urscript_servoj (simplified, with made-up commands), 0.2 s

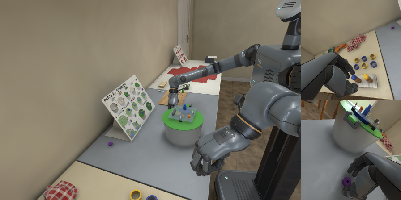R joints 37 51 -43 95 88 -63 -46, 567 -156 30, 0 -1 -100, 17 99 -1, 37, tips 16 20 124, 26 74 125, 6 73 125, -13 40 67. L joints 97 125 -101 100 -80 52 -173, 475 519 289, -1 -1 -100, -97 -25 1, 23, tips 16 -27 124, 25 -67 125, 6 -67 125, -13 -40 66. Torso joints 693. Base. Camera 565 834 662, 15 -87 -47, -99 -13 -7
right: servoj([0.6524, 0.8938, -0.7535, 1.6524, 1.5333, -1.1044, -0.8103])
right: rq_move(157)
right: set_thumb([0.016, 0.020, 0.124])
right: set_index([0.026, 0.074, 0.125])
right: set_middle([0.006, 0.073, 0.125])
right: set_ring([-0.013, 0.040, 0.067])
left: servoj([1.6852, 2.1902, -1.7566, 1.7461, -1.3892, 0.9104, -3.0115])
left: rq_move(193)
left: set_thumb([0.016, -0.027, 0.124])
left: set_index([0.025, -0.067, 0.125])
left: set_middle([0.006, -0.067, 0.125])
left: set_ring([-0.013, -0.040, 0.066])
set_torso([0.693])
set_base([0.000, 0.000, 0.0000])

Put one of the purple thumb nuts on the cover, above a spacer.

right: servoj([0.6455, 0.8825, -0.7612, 1.6369, 1.5248, -1.0918, -0.8231])
right: set_thumb([0.016, 0.020, 0.123])
right: set_index([0.026, 0.073, 0.125])
right: set_middle([0.006, 0.073, 0.124])
left: set_thumb([0.017, -0.027, 0.124])
left: set_ring([-0.013, -0.041, 0.066])
set_base([0.000, 0.000, 0.0003])
